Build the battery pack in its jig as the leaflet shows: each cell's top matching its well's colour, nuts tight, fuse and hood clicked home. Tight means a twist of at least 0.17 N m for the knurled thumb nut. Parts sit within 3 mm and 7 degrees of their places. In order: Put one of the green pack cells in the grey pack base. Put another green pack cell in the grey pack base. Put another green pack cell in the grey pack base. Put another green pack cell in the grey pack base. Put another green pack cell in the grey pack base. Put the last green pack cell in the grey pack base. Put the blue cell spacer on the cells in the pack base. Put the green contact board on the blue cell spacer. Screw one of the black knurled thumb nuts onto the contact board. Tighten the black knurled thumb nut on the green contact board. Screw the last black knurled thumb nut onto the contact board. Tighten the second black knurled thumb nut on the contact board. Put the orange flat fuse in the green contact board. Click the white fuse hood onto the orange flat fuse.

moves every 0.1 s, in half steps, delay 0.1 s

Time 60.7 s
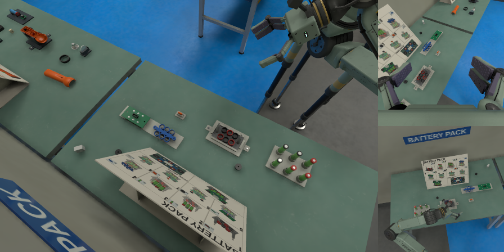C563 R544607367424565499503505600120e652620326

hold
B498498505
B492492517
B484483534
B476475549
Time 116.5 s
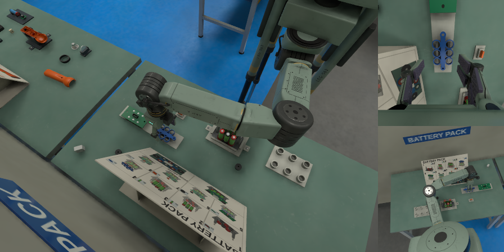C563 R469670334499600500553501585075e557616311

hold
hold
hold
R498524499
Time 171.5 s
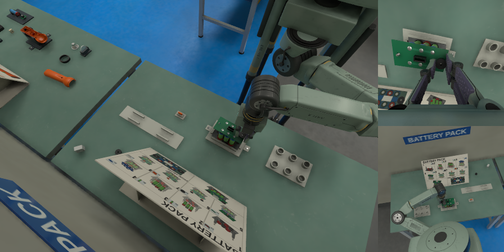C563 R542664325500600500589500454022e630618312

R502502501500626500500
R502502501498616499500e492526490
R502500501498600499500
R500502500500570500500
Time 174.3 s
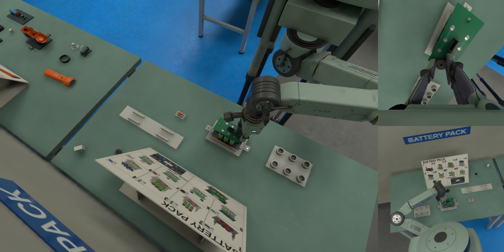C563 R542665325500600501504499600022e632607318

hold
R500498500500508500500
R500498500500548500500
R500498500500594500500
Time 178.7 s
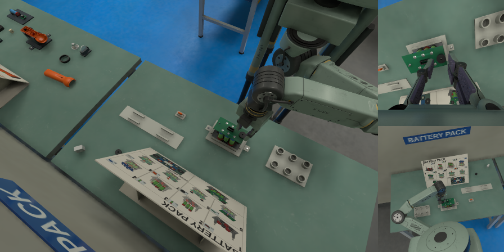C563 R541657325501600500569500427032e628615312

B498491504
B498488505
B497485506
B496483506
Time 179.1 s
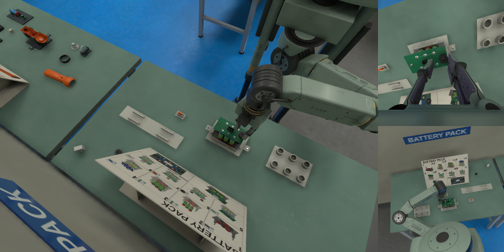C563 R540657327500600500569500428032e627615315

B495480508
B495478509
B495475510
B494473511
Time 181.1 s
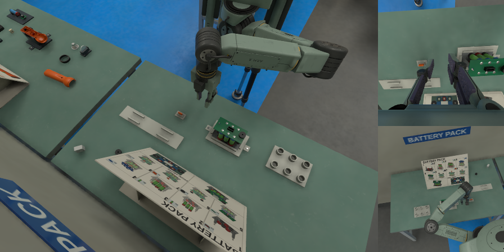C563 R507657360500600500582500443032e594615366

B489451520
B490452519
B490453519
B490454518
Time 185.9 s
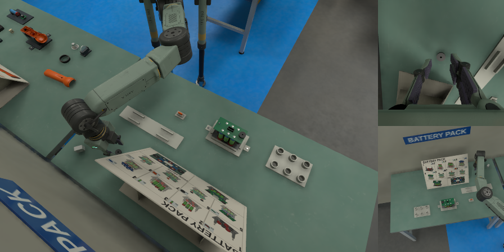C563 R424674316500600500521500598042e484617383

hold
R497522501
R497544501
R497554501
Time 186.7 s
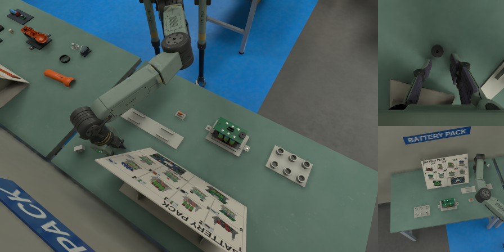C563 R423684316500600500520501598042e485622382

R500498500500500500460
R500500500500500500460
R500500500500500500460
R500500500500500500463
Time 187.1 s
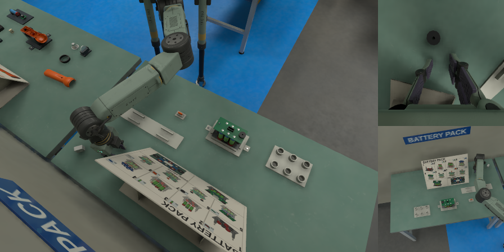C563 R423684316500600499520501598033e485622382

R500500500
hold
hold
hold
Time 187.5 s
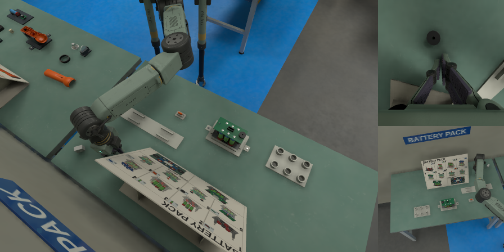C563 R423684316500600499520501598000e485622382

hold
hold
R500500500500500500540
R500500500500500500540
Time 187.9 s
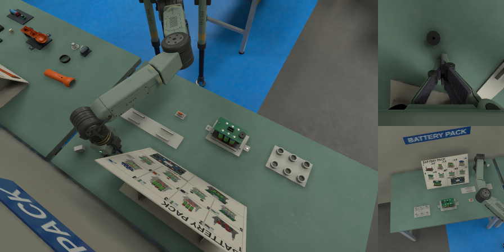C563 R423684316500600499520501598000e485622382

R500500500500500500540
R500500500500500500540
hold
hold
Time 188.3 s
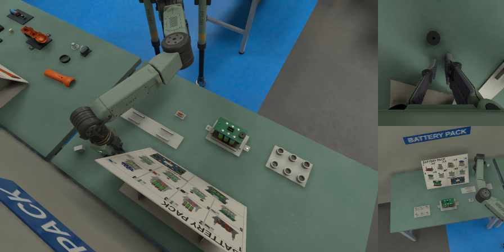C563 R423684316500600499520501598022e485622382

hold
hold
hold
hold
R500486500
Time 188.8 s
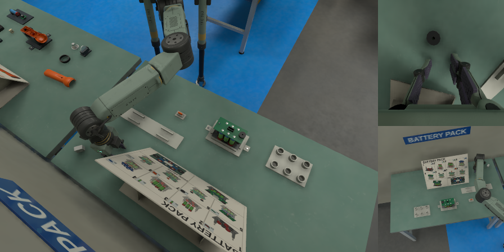C563 R423684316500600499520501598042e485622382

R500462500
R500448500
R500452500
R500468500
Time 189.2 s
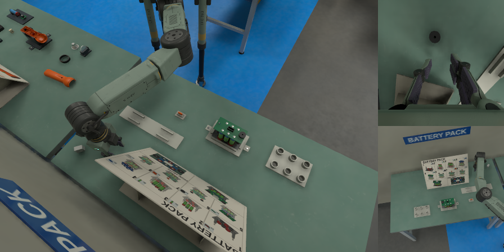C563 R423677316500600499520501598042e485619383

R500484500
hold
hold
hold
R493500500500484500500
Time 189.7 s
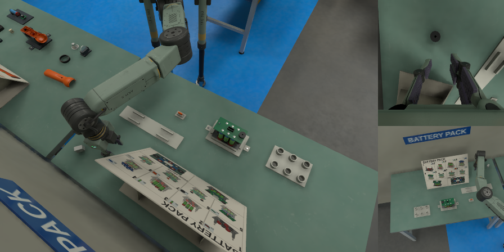C563 R423674316500600499520501598042e484617383

R488500499500466500500
R481500499500450500500
R480500498500440500500
R478500500500436500500
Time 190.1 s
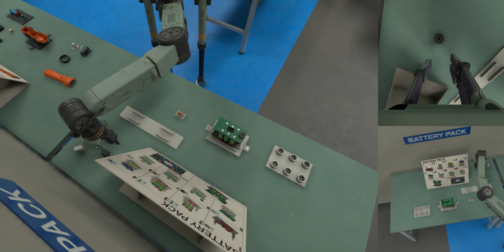C563 R421674316500600499500501600042e482617383

R478500500500436500500
R478500500500436500500
R477500499502434501500
R478502500500434500500
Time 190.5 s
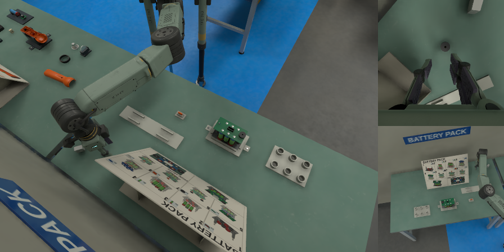C563 R416673316500600500455500590042e477616383

R478500500500436500500
R478500500500438500500
R480500498500442500500
R484500499500452500500
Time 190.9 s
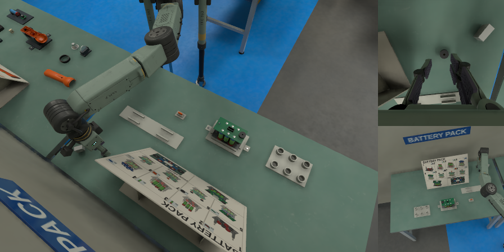C563 R412673316500600500420500560042e472616383

R488500499500466500500
R494500501500482500500
R497500501
hold
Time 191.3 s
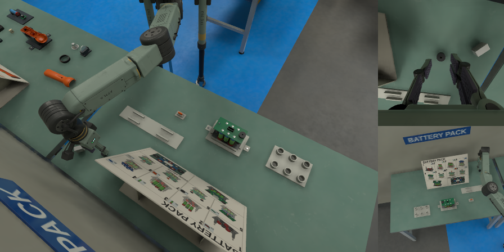C563 R409674316500600500407500537042e469616383

hold
R501524498
R501546498e508514498
R503556499e509516497
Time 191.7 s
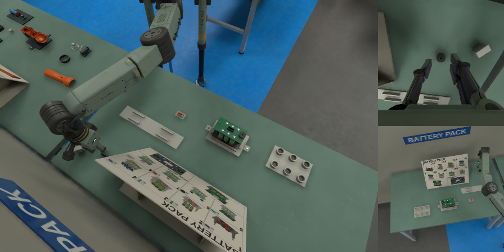C563 R409676316500600500407500537042e469617383

R503544499
R500524500
R500510500
hold
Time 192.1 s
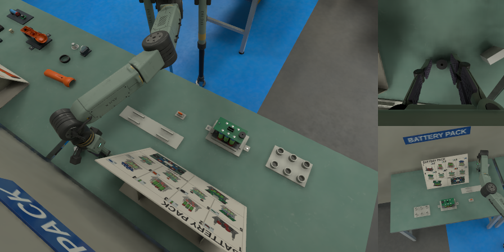C563 R410684315500600500407500537042e471620382

R500500500499500502460
R498500499499500502460
R500500500500500500460
R500500500500500500462
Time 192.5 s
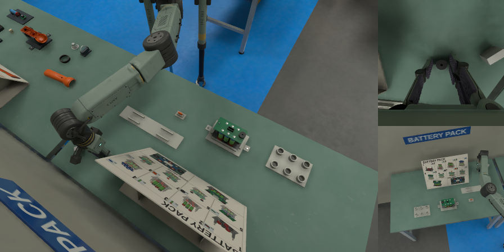C563 R410684315500600500407500537034e471620382

hold
hold
hold
hold
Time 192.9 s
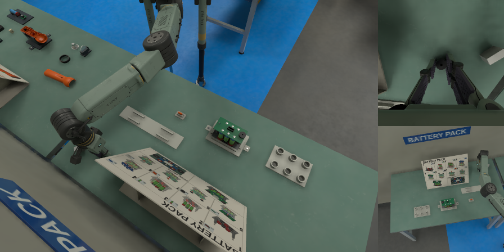C563 R410684315500600500407500537022e471620382

hold
hold
hold
hold
R502470501
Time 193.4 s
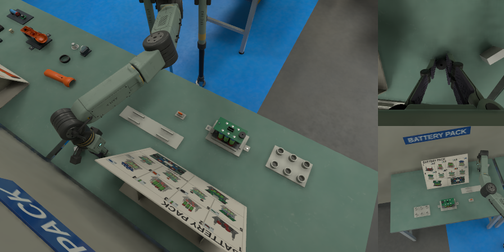C563 R410684315500600500407500537022e471620382

R507440505
R534428518500492500500
R563440536500482500500
R586458547501460498500e605458524
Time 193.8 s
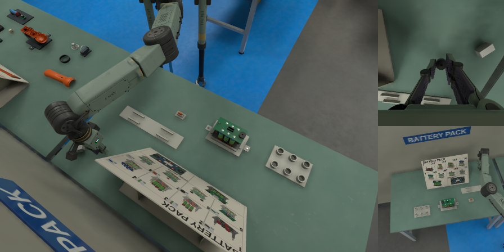C563 R412675317500600500407500536022e474614383

R592470554503440499500e608474526
R595478553503436499500e612492528
R598480555503438499500e612506531
R603482554503440499500e608502541
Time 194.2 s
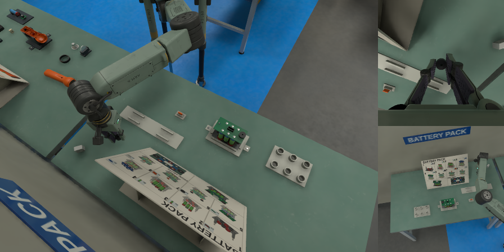C563 R430668327500600499400500501022e497608389

R605482553503438499500e600494549
R608480548503434499500e597504553
R608478541503434499500e588502556
R612480531503436499500
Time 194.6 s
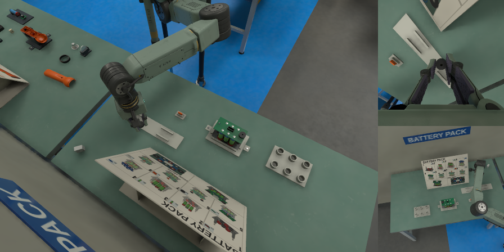C563 R451663338500600499409500459022e518608399

R615478523502438501500
R615478516502442501500
R615478509501446498500e553502554
R614478501501448498500e545516541
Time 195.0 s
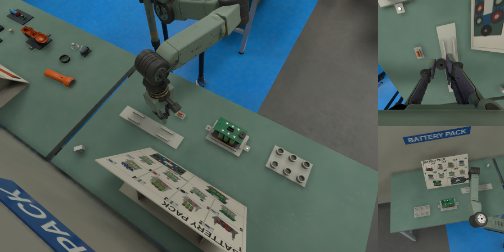C563 R474659343499600500435499424022e533605412

R614478493501450498500e538512541
R616478487500450500500
R612478482500450500500
R611478480501450498500
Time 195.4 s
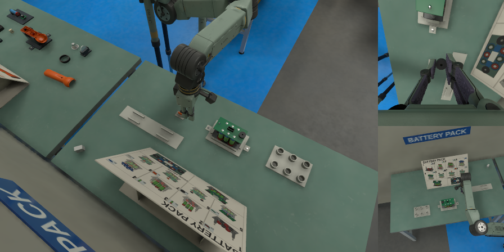C563 R497654343499600500466500406022e541607421

R602480478499452497500
R580484482499462497500
R557488488498472499500
R528494495498486499500
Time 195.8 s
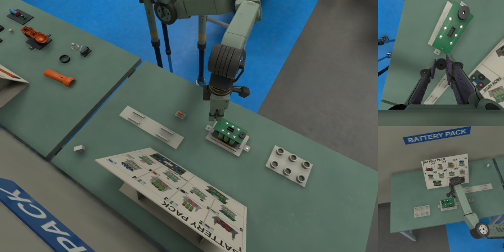C563 R518650339500600500499500400022e543605424

hold
hold
R498500499
R500504500
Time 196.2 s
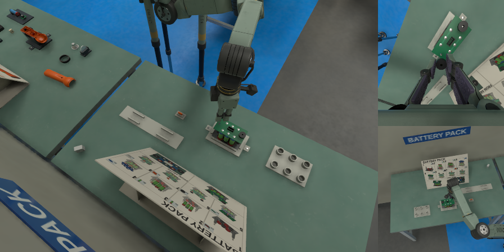C563 R522649338500600500506500400022e543605425

R500528500
R500554500502500501500
R500560500
R500550500
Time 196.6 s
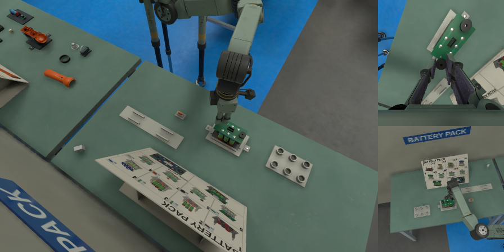C563 R522657338500600500506500400022e544607425

R500534500
R500524500
R500512500
R500504500
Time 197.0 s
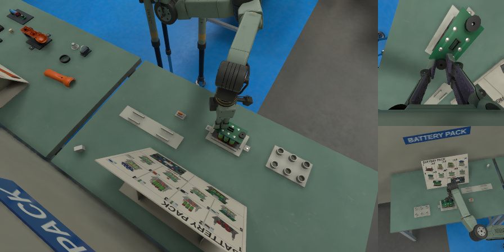C563 R522663338500600500505500400022e545611425

hold
hold
R500500500500548500500
R500500500500596500500
R500500500500620500500
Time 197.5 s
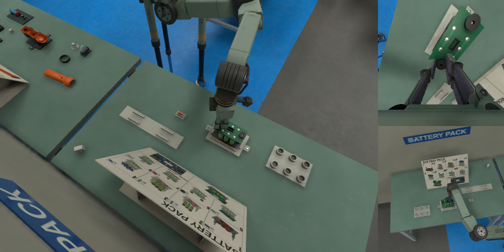C563 R522663338500600500494500400022e546611425

R500500500500622500500
R502500501500624500500
R502500501500624500500
R502500501500624500500
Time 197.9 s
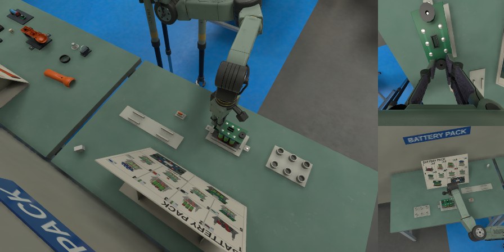C563 R522663338500600500420500439022e547615424

R503502499500622500500
R501502498501620498500
R503502499501622498500
R503502499501622498500
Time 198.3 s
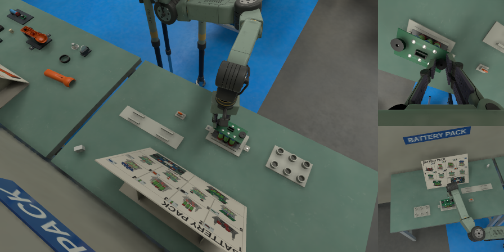C563 R522663338500600500403500522022e547619423

R502502501500624500500e500496500
R503502499500622500500
R503502499500624500500
R503502499498624499500
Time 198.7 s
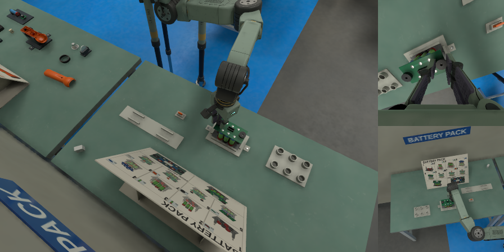C563 R522663338500600500454500589022e547619423

R503502499498624499500
R503502499500622500500e499490502
R503502499501622498500
R503502499498622499500
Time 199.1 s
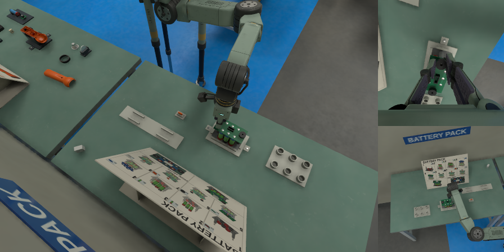C563 R522664338499600500539500592022e548621423

R503502499498614499500
R504500498498576499500
hold
R504502498500504500500
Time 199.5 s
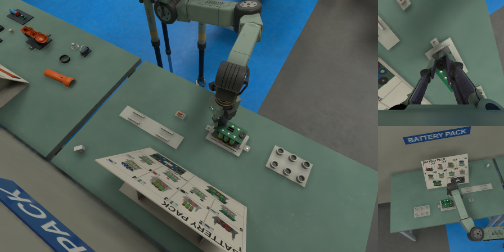C563 R522664338499600500591501541022e548622422

hold
R503502499
R500500500500500500500
hold
hold
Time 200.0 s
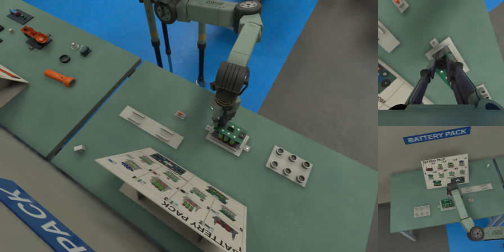C563 R522663338499600500592500538022e548622422

hold
R503500499498450499510e498466511
R504502498498402499508
R504500501500378500500
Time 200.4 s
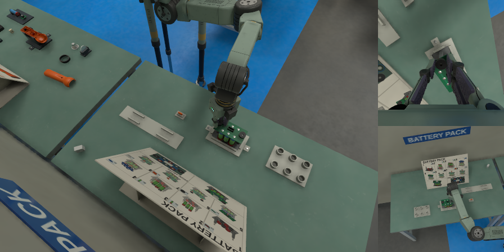C563 R522664338500600500581500558027e547619423

R501500498500378500500
R500500500500376500500
R500498500500380500500
R499500502500376500500e499490504
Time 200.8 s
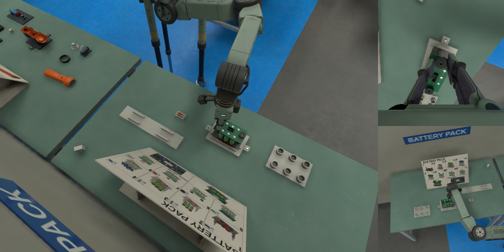C563 R522664338500600500508500600030e546614424

R500502500500378500500
R499502502500376500500
R499500502500378500500
R499500502500380500500
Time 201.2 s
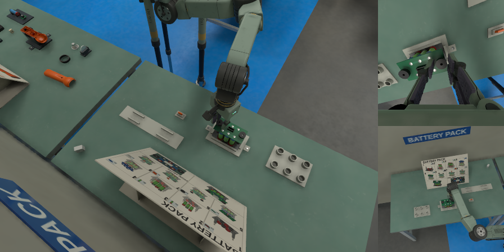C563 R522664338500600500428500570030e546611424

R500500500500380500500
R500500500498378499500e495484504
R500500500500378500500e501502503
R499500502499378502500e504508501
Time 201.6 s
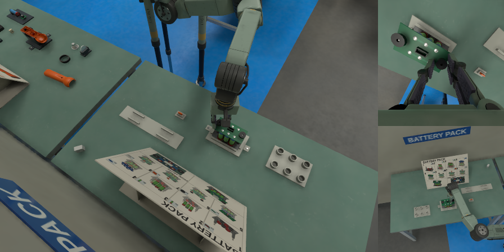C563 R522664338501600500400501490030e545607425

R500500500500378500500
R500498500500378500500e500500500
R500498500500380500500e501506498
R500502500500378500500
